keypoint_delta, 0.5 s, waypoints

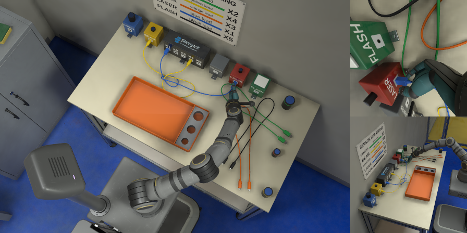R 215 1578 712, 0 0 100, 0 100 0, 16, tips 12 20 104, 13 59 105, 6 36 59. Base. Camera 1619, -3 94 34, 100 3 0

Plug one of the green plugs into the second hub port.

R507457461499504501499495501t500499500i500499500m500500504 B500500500
